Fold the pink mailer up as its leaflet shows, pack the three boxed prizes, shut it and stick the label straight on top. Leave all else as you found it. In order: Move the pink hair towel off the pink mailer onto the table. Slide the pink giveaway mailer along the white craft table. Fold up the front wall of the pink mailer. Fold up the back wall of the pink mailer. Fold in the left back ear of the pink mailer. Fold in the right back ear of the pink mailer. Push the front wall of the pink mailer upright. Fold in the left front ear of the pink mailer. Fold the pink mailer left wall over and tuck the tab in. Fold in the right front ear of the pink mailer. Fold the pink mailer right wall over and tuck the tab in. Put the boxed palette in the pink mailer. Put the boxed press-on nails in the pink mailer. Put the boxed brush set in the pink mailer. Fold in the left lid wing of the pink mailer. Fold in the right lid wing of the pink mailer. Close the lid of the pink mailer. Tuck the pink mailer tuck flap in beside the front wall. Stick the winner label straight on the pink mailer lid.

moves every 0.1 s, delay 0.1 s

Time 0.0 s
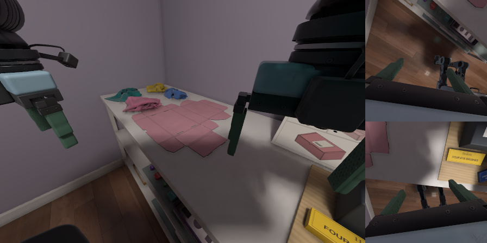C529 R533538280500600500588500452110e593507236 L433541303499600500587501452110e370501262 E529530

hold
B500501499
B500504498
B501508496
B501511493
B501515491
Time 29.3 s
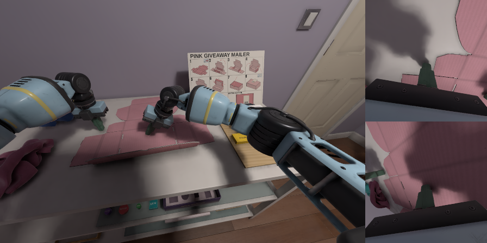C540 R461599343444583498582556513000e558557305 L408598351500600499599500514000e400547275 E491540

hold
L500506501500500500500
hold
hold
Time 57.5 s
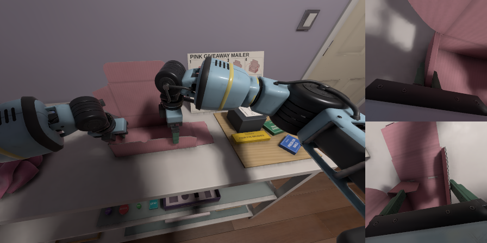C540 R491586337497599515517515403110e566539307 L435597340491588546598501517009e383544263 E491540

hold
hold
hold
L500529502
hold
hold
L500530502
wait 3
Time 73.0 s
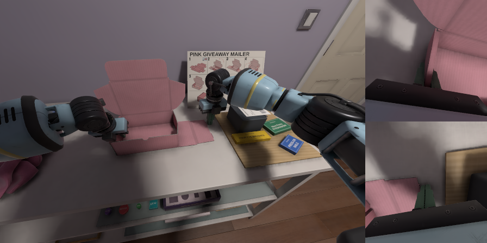C540 R532601362500600500597500526000e584547305 L435596340491588548598501518009e383543263 E491540

R493499501506500501500
R494496501513499503500
R494492501521499504500
R492488500524500507500
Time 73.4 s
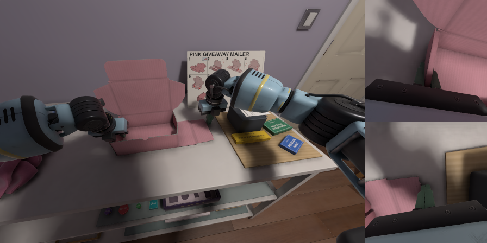C540 R531599362499599515597497525000e588547303 L435596340491588548598501518009e383543263 E491540

R488483498514504516500
R483479497501507525513
R479480497495505528500
R477484497495501526524
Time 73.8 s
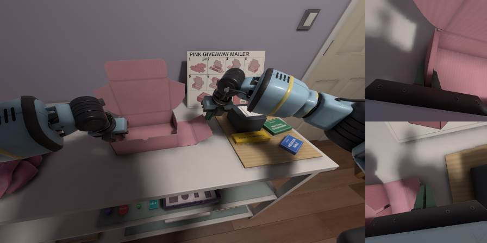C540 R528590362477592531597518516010e601548299 L435596340491587548598501518009e383544263 E491540

R476492497494498515500
R481493499493497505517
R481491497493497500500
R481489495492497499518
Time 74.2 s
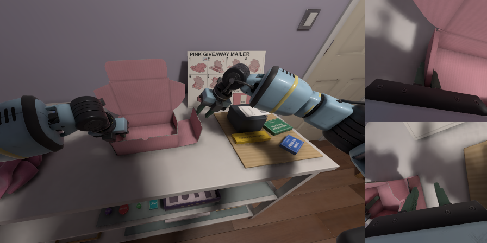C540 R520586360460589522591537515043e601550298 L435596340491587548598501518009e383543263 E491540

R478488492492497499500
R475488490493497499514e477488509
R471492490
R469497490
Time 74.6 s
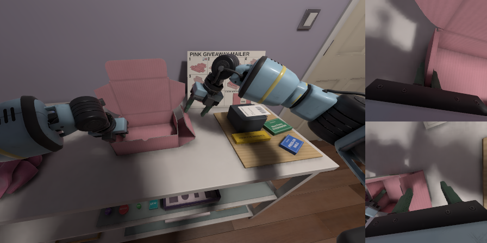C540 R510580356461591512592537515071e592546302 L435596340491587548598500517009e383544263 E491540

R469503489
R469506490
R470506493
R472505496500499499494
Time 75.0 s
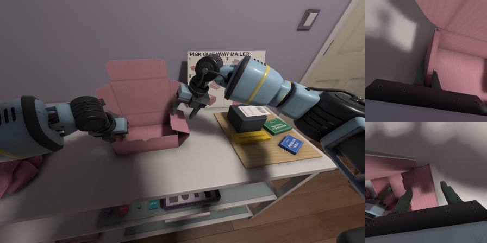C540 R497581351461591512591537515071e584545304 L435596340491587548598501517009e383544263 E491540

R479504498500500497500
R487504500501500494494
R491506501501500491500
R492509501501500489494
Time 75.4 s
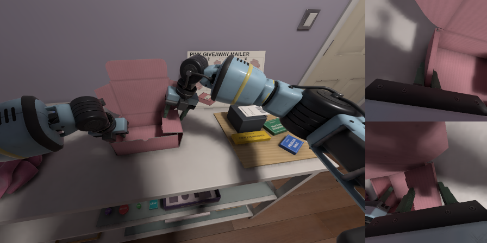C540 R489582349467593512594531516059e575544306 L435596340491587548598501517009e383544263 E491540

R495511501502500488500
R499514502502500487494
R501517502502500487500
R503519503502500489494
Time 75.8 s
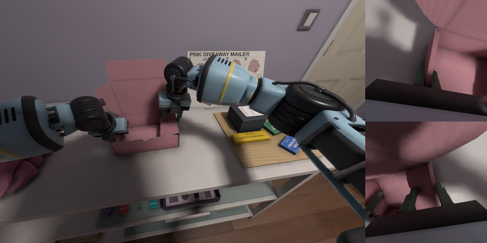C540 R487586349484598515598513517047e566541306 L435596340491587548598501517009e383544263 E491540

R505519503501500491500
R507518503501500492494
R508510506
R507503508500500499494
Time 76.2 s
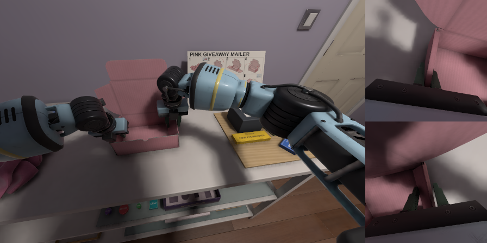C540 R490593350497598517599500517036e561542306 L435596340491587548598501517009e383543263 E491540

hold
R505500506500501499494
hold
R505500505501501499494
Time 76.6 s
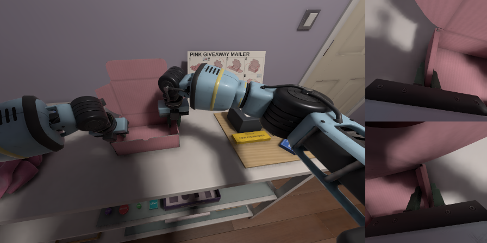C540 R490593350497599516599501517026e561542306 L436596340491587548598500517009e384544263 E491540

hold
R505500505501500499494
hold
R503500505500501499494
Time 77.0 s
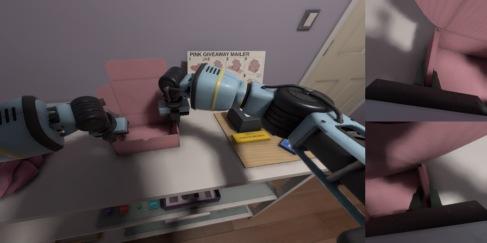C540 R490593350496598517598501517018e562542306 L436596340492587548598500517009e383544263 E491540

hold
R502499505501500500495
hold
R502500504501500500495
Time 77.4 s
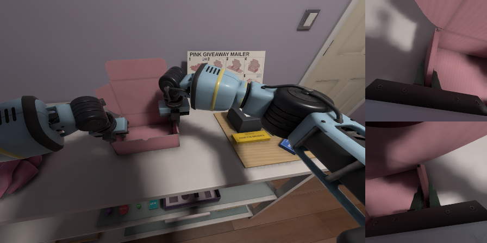C540 R491593350497599517599500517014e562542306 L436596340492587548598500517009e383544263 E491540

hold
hold
hold
R501499504500501500497
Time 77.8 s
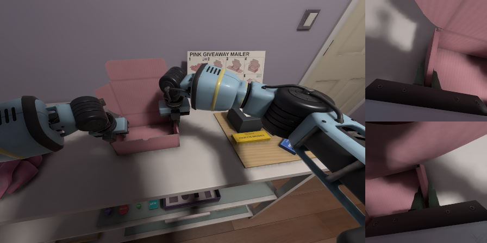C540 R491593350497598517598500517011e562542306 L436596340491587548598500517009e383544263 E491540

hold
hold
hold
hold
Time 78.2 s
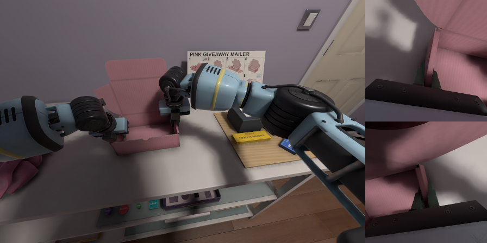C540 R491593351497599517599500517010e562542306 L436596340492587548598500517009e383544263 E491540

hold
hold
hold
hold
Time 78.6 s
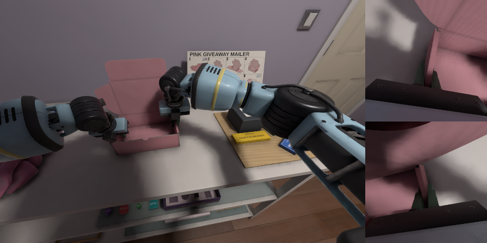C540 R491593351497599517599500517010e562542306 L436596340492587548598500517009e383544263 E491540

hold
hold
hold
hold
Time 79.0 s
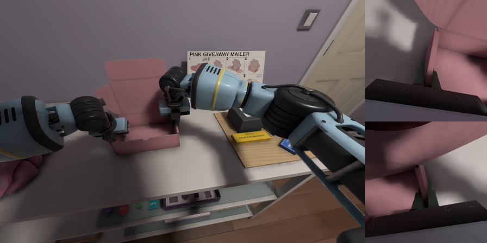C540 R491593351497599517599500517009e562542306 L436596340492587548598500517009e383544263 E491540

R501501505510500502500
R501503507520499503500
R502507507522499504500
R502512506520500504500
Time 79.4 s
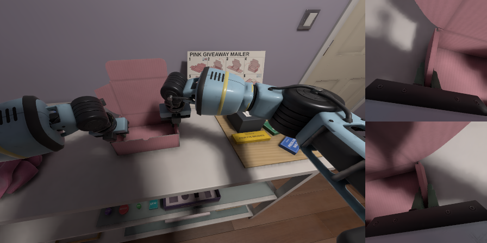C540 R491594351494594534598500518009e566542307 L435596341491587548598501518009e383544263 E491540

R502518505512501502500
R502524504
R502525503
R502527503
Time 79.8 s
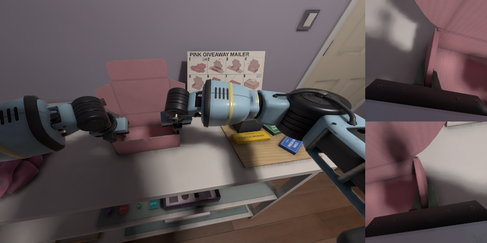C540 R491597352490587549598501518009e571544307 L435597341490587548598501518009e384544264 E491540

R502529503
R502530503
hold
R502529504
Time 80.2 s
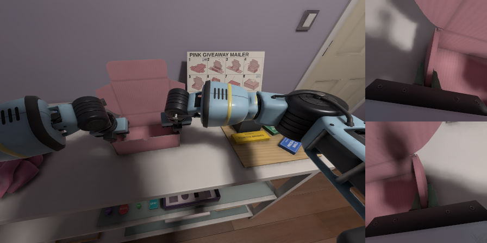C540 R491599352491588546598501518010e571545307 L435597341490587548598501518009e384544264 E491540

hold
hold
hold
hold
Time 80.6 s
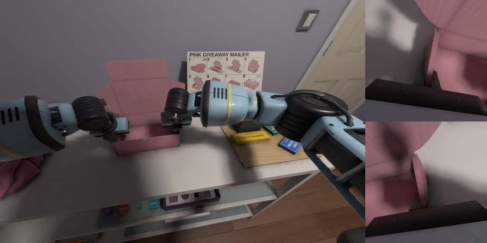C540 R491599352491589545598501518010e571545307 L435597341490587548598501518009e384544264 E491540

R500512502503500499521e501500500
R500495497 L498516501
R500474488 L498513501
R503457479 L499509501500500500500
